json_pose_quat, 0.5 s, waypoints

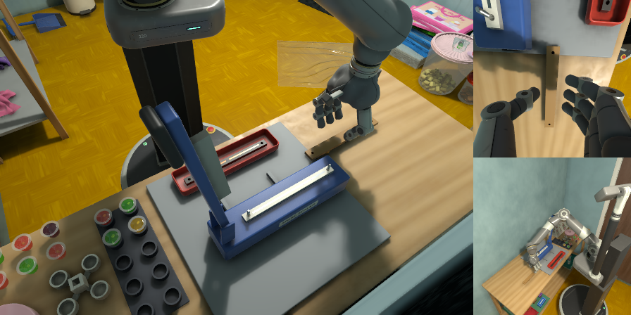R 432 401 89, -2 -1 -100, -96 -28 2, 45, tips 0 -35 175, 30 33 178, 0 33 178, -30 32 178. Base. Camera 893 -7 686, -58 17 -80, 28 96 0
{"arm": {"position": [0.432, 0.401, 0.089], "rotation": [0.009, 0.798, -0.602, -0.006], "gripper": 0.045, "thumb": [0.000, -0.035, 0.175], "index": [0.030, 0.033, 0.178], "middle": [0.000, 0.033, 0.178], "ring": [-0.030, 0.032, 0.178]}, "base": [0.000, 0.000, 0.000]}

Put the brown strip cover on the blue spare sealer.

{"arm": {"position": [0.423, 0.432, 0.052], "rotation": [0.006, 0.799, -0.602, -0.003], "thumb": [0.000, -0.036, 0.176], "ring": [-0.030, 0.033, 0.178]}}
